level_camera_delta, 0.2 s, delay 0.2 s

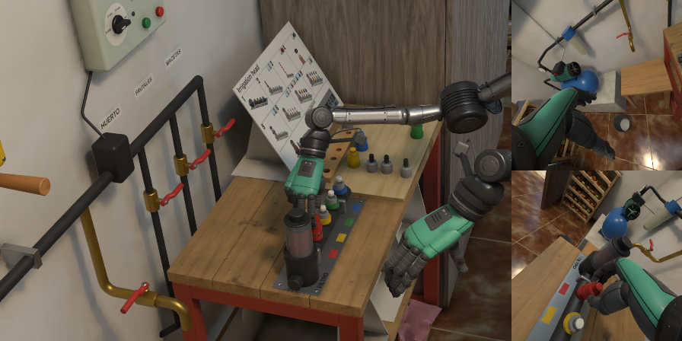R 5 1111 1517, -2 100 0, -40 0 -92, 21, tips 15 29 124, 24 67 125, 5 65 125, -10 43 56, -22 42 51. L 178 895 1040, 0 100 0, 99 0 15, 96, tips 15 12 123, 21 -106 124, 4 -106 125, -13 -107 122, -28 -104 102. Base. Camera 1970, -6 54 84, 99 11 0

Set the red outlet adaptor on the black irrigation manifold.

R501499500497603499485t501520494i498490497m500489496r500500500l500500500 L500500500 B500500500
